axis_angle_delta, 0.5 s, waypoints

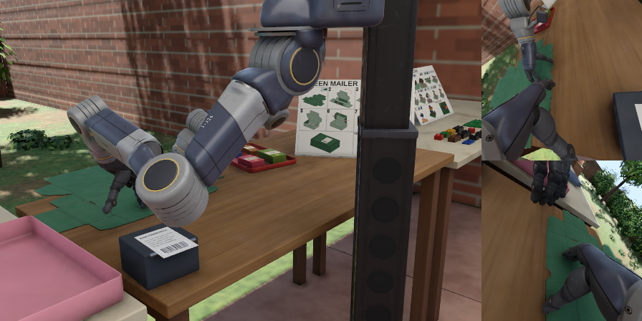R 446 -85 795, 5 -2 -100, 86 50 3, 96, tips 18 -13 123, 21 106 124, 4 106 125, -12 107 121, -28 102 104. L 443 141 866, 3 17 -99, 13 98 17, 96, tips 15 36 106, 21 -130 107, 4 -130 108, -12 -131 104, -31 -125 83. Base. Camera -3 1048 1255, 19 -94 -28, -98 -19 -3

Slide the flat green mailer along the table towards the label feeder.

right position: -3.2 1.8 -0.7; rotation: 0.08 0.34 0.94 3.5; thumb: 0.0 0.1 0.0; index: 0.0 0.0 0.0; middle: 0.2 -0.6 0.1; ring: 0.0 0.0 0.0; little: -0.1 0.2 -0.1
left position: 0.0 -0.7 -0.5; rotation: 0.27 0.06 -0.96 3.5; thumb: 0.0 0.0 0.0; index: 0.0 0.0 0.0; middle: 0.0 0.0 0.1; ring: 0.0 0.0 0.0; little: 0.0 0.0 0.0
base: 0.0 0.0 0.0
